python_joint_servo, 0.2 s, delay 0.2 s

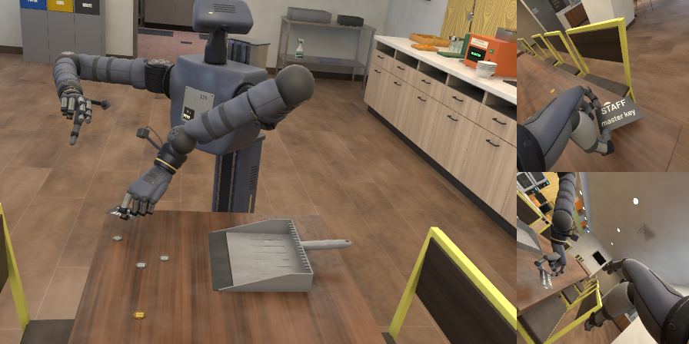R joints 88 64 -91 124 25 -1 47, 507 -61 197, 53 59 -61, 12 66 75, 96, tips 15 -12 123, 24 105 124, 6 106 125, -10 40 66, -22 39 60. L joints -51 137 36 124 52 -45 115, 523 185 47, 6 -23 -97, -97 -23 -1, 31, tips 15 -16 108, 16 -78 109, 6 -45 63, -10 -42 56, -22 -42 51. Torso joints 593. Camera 1246 1041 661, -76 -52 -39, -60 79 11
right.servo_j([1.533, 1.113, -1.586, 2.171, 0.429, -0.009, 0.816])
right.gripper.move(0.096)
right.move_thumb(0.015, -0.012, 0.123)
right.move_index(0.024, 0.105, 0.124)
right.move_middle(0.006, 0.106, 0.125)
right.move_ring(-0.010, 0.040, 0.066)
right.move_little(-0.022, 0.039, 0.060)
left.servo_j([-0.882, 2.391, 0.625, 2.162, 0.903, -0.786, 2.006])
left.gripper.move(0.031)
left.move_thumb(0.015, -0.016, 0.108)
left.move_index(0.016, -0.078, 0.109)
left.move_middle(0.006, -0.045, 0.063)
left.move_ring(-0.010, -0.042, 0.056)
left.move_little(-0.022, -0.042, 0.051)
torso.move(0.593)

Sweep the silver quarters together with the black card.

right.move_index(0.023, 0.106, 0.124)
right.move_little(-0.021, 0.039, 0.060)
left.servo_j([-0.792, 2.360, 0.470, 2.050, 0.984, -0.498, 1.597])
left.gripper.move(0.016)
left.move_thumb(0.015, -0.022, 0.107)
left.move_index(0.016, -0.072, 0.107)
